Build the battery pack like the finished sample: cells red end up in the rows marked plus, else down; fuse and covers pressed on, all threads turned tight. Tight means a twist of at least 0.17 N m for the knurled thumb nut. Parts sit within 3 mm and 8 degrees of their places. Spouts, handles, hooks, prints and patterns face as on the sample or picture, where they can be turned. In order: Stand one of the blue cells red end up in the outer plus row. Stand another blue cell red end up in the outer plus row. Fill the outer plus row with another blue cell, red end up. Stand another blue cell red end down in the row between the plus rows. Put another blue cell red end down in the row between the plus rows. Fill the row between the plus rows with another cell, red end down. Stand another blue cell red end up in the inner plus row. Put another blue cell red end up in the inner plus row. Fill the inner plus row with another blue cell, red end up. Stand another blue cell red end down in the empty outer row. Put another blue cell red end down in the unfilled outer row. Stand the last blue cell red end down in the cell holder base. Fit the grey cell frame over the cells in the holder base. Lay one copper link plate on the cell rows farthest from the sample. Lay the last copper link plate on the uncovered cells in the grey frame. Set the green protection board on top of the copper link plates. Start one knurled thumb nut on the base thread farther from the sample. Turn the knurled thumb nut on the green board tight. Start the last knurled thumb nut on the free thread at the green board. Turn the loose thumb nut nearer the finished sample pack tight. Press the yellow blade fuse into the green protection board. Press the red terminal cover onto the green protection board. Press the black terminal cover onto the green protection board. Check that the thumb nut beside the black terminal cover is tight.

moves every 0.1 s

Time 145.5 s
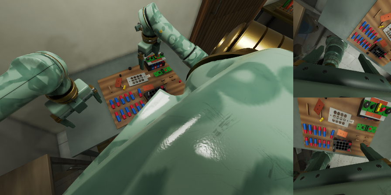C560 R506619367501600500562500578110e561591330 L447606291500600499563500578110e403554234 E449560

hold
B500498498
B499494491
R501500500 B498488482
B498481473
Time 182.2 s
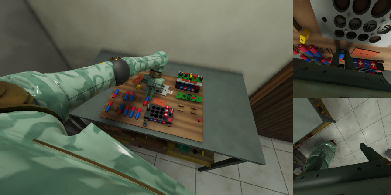C555 R632621233500600499584500446110e601594175 L504648351474583450589500454017e476574327 E532555

L501481499503502497500
L501475497506504493500
L502472495508506489500
L503471493510507487500
L507474491512508483500e456500501
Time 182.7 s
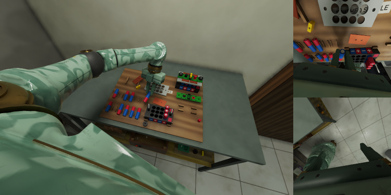C555 R632621233500600499584500446110e601594175 L506635348486593466583492445017e453571333 E532555

L511477489515510480500
L514483487517511478500
L516489486517512478500
L516494485517512478500
L516496483518512478500
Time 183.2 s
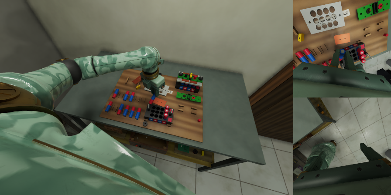C555 R632621233500600499584500446110e601594175 L514628341522598496563483425017e433576328 E532555

L513497479518512478500
L510496476517511478500
L508495473517511477500
L506494470518512478500
L504495468518512478500
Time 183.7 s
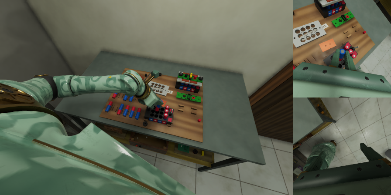C555 R632621233500600499584500446110e601594175 L519626326561578517539490408017e415583316 E532555

L504496468517511478500
L503501474514509482500
L502505483511507487500
L501505491506504492500
hold
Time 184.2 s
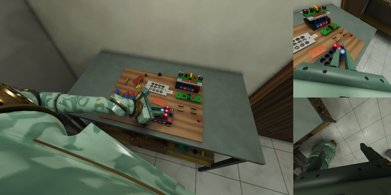C555 R632621233500600499584500446110e601594175 L520627316580556520525499403017e404586303 E532555

hold
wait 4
L499500500
L498500500501500499500
L498502500
L499504500
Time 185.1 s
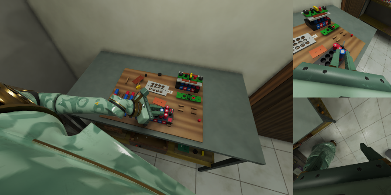C555 R632621233500600499584500446110e601594175 L519627316581555521525500403017e403586302 E532555

L500505500500501500500
L499506500
L499506500
L499505500
L499505500
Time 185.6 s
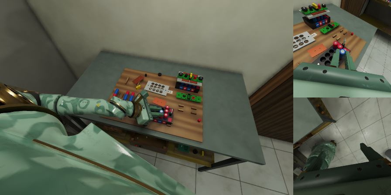C555 R632621233500600499584500446110e601594175 L519630316581555520524500403017e404587302 E532555

L500506500
L500506500
L499505500
L499505500
L499506500
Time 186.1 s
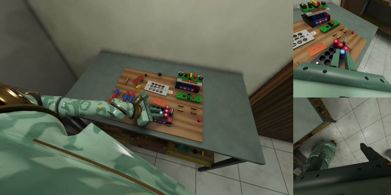C555 R632621233500600499584500446110e601594175 L519634317581555520524500403017e404588301 E532555

L499505500
L499504500
hold
L499501500
hold
hold
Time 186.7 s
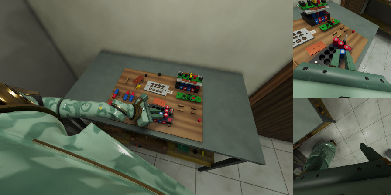C555 R632621233500600499584500446110e601594175 L519635317581555520524500403017e404589300 E532555

L499500500500500500510
L499500500500500500505
L499499500
L497494499
L493487499500499500500
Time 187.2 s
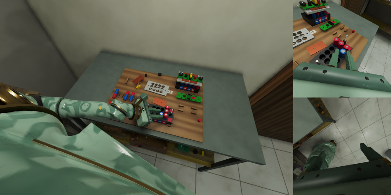C555 R632621233500600499584500446110e601594175 L518635317581555520524500403022e404588300 E532555

L489476503498494502500
L485468509496487504503
L477474517495480505500
L469486524494476506500
L464495529493474507500
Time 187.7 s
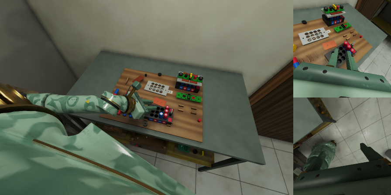C555 R632621233500600499584500446110e601594175 L510623322571561533545496411025e398583299 E532555

L462500531492473507500
L462505531492473507500
L461509530493473508500
L463516528493473508500e504507498
L466523525493474507500
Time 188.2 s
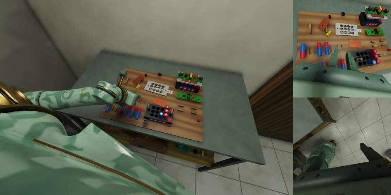C555 R632621233500600499584500446110e601594175 L488627339537577552585495447025e397583297 E532555

L473531520494479506500
L480535514495483505500
L489530507497488504500
L494521503498493502500
L497510501499497501500
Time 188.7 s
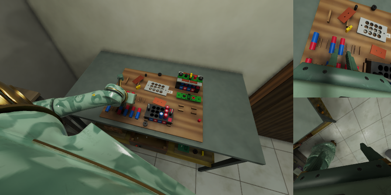C555 R632621233500600499584500446110e601594175 L479642346516583554596499472025e402591293 E532555

L499504500
hold
hold
L500499500
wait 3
L500503500
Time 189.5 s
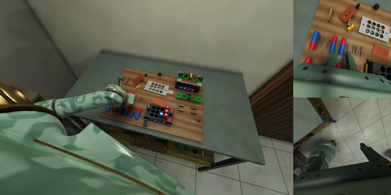C555 R632621233500600499584500446110e601594175 L479643346515583553596500473025e402592293 E532555

L500506500
L500511501
L500514501
L500511501
L500508501
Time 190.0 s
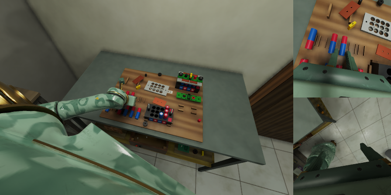C555 R632621233500600499584500446110e601594175 L479648347515583553596500473025e404593292 E532555

hold
L500501500500500500475
hold
hold
hold
L500498499
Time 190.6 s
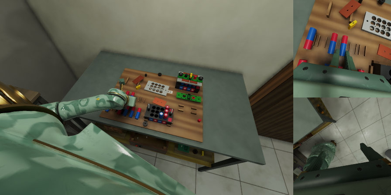C555 R632621233500600499584500446110e601594175 L479649347515583554596500473017e404593292 E532555

L501490499499500500500
L502481499496499499500e499495508
L506470495487495498500e506496516
L511462491479491497500e516499523
L518466487474490497500e525502528
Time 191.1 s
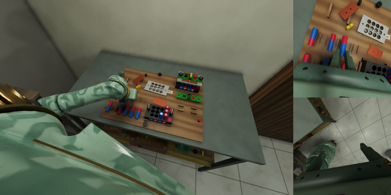C555 R632621233500600499584500446110e601594175 L482637345514591539598493481017e406592298 E532555

L523473486471490496500e531500531
L527480485471489496500e531496532
L529484484471489496500e529493530
L530488483471489496500e527493526
L530490482471489496500e526494521
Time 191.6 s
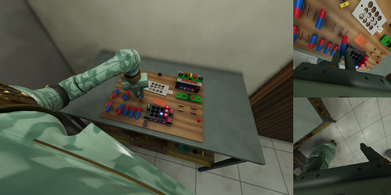C555 R632621233500600499584500446110e601594175 L494627337516599496599484504017e422590313 E532555

L530492482471489496500e525497516
L530493483472489496500e524499511
L531493483472489495500e523502507
L530494483472489495500e522504503
L529498484472489496500e522507499
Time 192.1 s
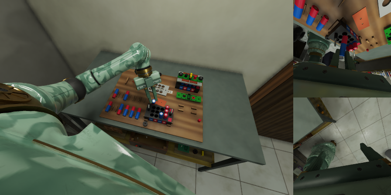C555 R632621233500600499584500446110e601594175 L512623327529579447593489535017e435590318 E532555

L527501485473489496500e521509496
L520507489478491497500e516510493
L512511493486494498500
L505508497493497499500
hold
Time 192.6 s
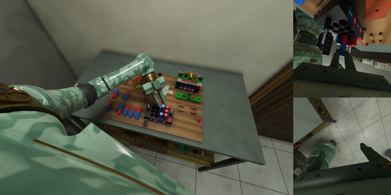C555 R632621233500600499584500446110e601594175 L521627322541556428587500549017e443594316 E532555

hold
hold
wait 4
L499500499
L499502500
L499504500
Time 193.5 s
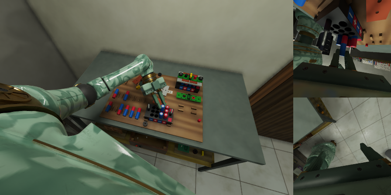C555 R632621233500600499584500446110e601594175 L521627322541556428587500549017e443594316 E532555

L500505500
L500506500
L500505500
L500505499
L500505499
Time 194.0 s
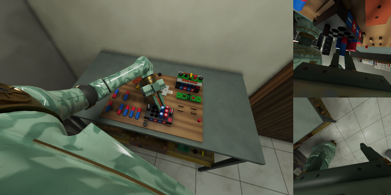C555 R632621233500600499584500446110e601594175 L521631322541556428587500549017e443595315 E532555

L500505500
L500505500
L500505500
L499505500
L499505500
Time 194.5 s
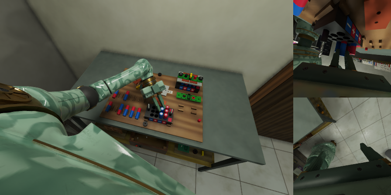C555 R632621233500600499584500446110e601594175 L521634322541556428587500549017e444596314 E532555

L500505500
L500504500
hold
hold
L500499500500500500510
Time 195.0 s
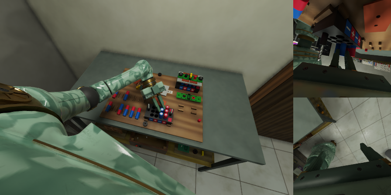C555 R632621233500600499584500446110e601594175 L521635322541556428587500549017e445596314 E532555

L500499500500500500505
hold
L498496502
L496490506
L492478506503501500500
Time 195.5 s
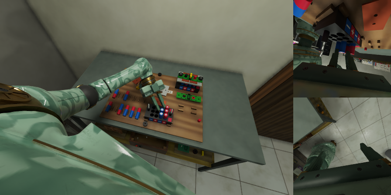C555 R632621233500600499584500446110e601594175 L520632324541556428587500549022e444595315 E532555

L487466504507503501503e481489509
L475473502515506502500e473489506
L463490502522509503500e465490500
L456501503527510504500e461492494
L455507503528511504500e461494489
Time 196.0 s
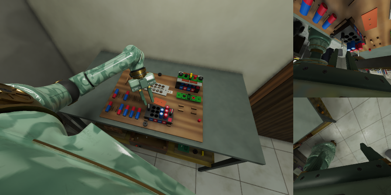C555 R632621233500600499584500446110e601594175 L503624326529581449593488535025e428590316 E532555

L456509503528511504500e462495484
L455510503528511504500e461496479
L455511503528511504500e461497474
L455511503528511505500e461497468
L456510503528511505500e462497461
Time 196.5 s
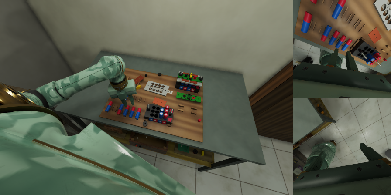C555 R632621233500600499584500446110e601594175 L479630327517598493598483507025e407588304 E532555

L455510503529511505500e462496452
L454510503529510505500e463495442
L454511503528510504500e466492433
L455513503528510504500e472487429
L457516504527510505500e478482431
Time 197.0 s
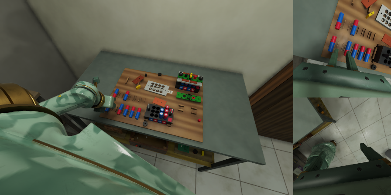C555 R632621233500600499584500446110e601594175 L456636329515590540598492480025e387583272 E532555

L467517502521508505500e488485448
L480519500512504503500
L491515500505501501500
L497507500
hold
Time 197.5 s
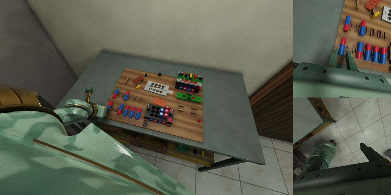C555 R632621233500600499584500446110e601594175 L448642330515583553597499474025e385580257 E532555

hold
hold
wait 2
L500503500
L500507501
L500511501500501500500
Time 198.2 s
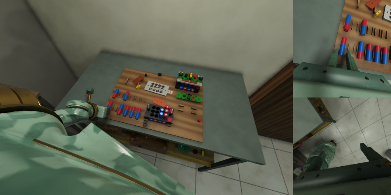C555 R632621233500600499584500446110e601594175 L448645330515583553597499474025e385581257 E532555

L500513501
L500512501
L500508501
L500504500
L500501500501501500475
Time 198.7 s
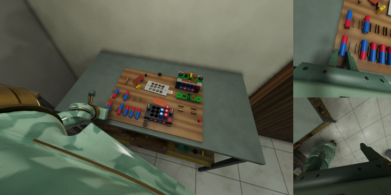C555 R632621233500600499584500446110e601594175 L448649331515583553596499473025e386583257 E532555

hold
L500500500500500500500
hold
L500499500
L501493500499500500500
L504486500497499500500
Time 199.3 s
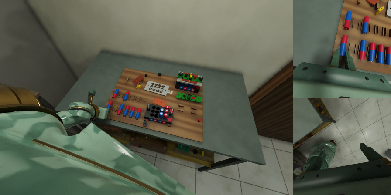C555 R632621233500600499584500446110e601594175 L449647331516584553596499473017e386582257 E532555

L517482499490495499500
L532480499482492497500e514518540
L542479499476491496500e523523556
L546477499474491496500e531522565
L548475498473491496500e536514569
